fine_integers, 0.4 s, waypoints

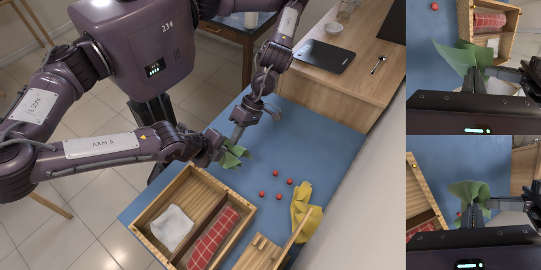R 363 7 228, -1 60 -80, 0 80 60, 2. L 364 57 229, 0 -60 -80, 1 -80 60, 2. Base. Camera 683 -275 901, -49 33 -80, 67 74 -10
36299,694,22785,6,-29741,-9933,184,36356,5713,22855,24926,160,2,187,0,0,0

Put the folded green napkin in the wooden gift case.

36167,188,22804,3,-29704,-10007,160,36291,5153,22883,25014,58,38,163,409,-5478,-1522
